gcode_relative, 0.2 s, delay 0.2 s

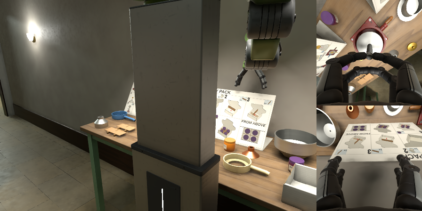R 636 28 1089, 0 0 -100, 0 100 0, 126, tips 18 -74 147, 18 74 147, -18 74 147, -18 -74 147. L 415 444 1024, 0 0 -100, -71 -71 0, 10, tips 18 13 131, 18 -13 131, -18 -6 129, -18 6 129. Base. Camera -643 -405 1344, 72 63 -27, 65 -76 -3

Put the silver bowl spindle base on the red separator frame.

T2 G91 G1 X-0.1 Y-0.3 Z-8.9 A0.0 B0.0 C0.0 S0.0
